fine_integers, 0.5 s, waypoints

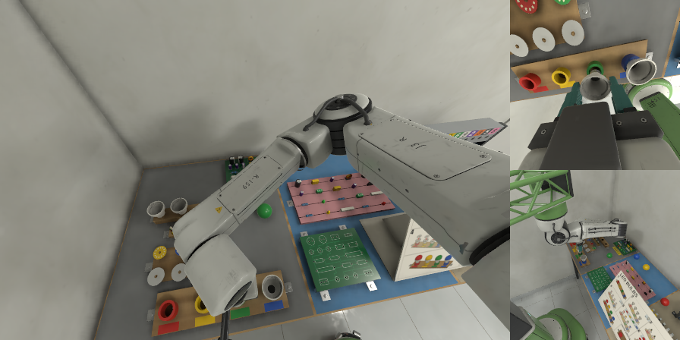R 574 161 107, 0 0 -100, -41 -91 0, 53. Base. Camera 506 153 616, 53 -35 -77, -55 -83 0
57363,16146,10703,-30702,6619,12,5288,0,0,0

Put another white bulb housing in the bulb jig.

57383,16149,7859,-30709,6610,-2,5002,3,-3,0
